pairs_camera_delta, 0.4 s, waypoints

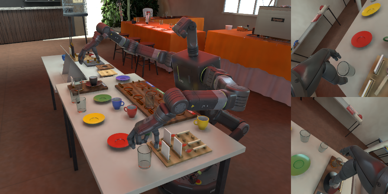R -358 -230 1484, -1 91 41, -89 18 -42, 96, tips 15 -12 123, 21 106 124, 4 106 125, -13 107 122, -28 104 102. L -3 183 881, -1 92 40, 100 3 -3, 70, tips 15 -4 125, 24 -89 125, 6 -88 126, -10 -40 66, -21 -39 60. Base. Camera 622, 1 -91 -40

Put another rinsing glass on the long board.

R: position x=+0 y=+0 z=+0 rotation rx=-0.1 ry=+0.0 rz=-0.1 | L: position x=+0 y=+23 z=+10 rotation rx=+0.0 ry=+0.5 rz=+0.2 grip=-13 thumb thumb_x=+0 thumb_y=-5 thumb_z=+0 index index_x=+0 index_y=+8 index_z=+0 middle middle_x=+0 middle_y=+8 middle_z=+0 ring ring_x=+0 ring_y=+0 ring_z=+0 little little_x=+0 little_y=+0 little_z=+0
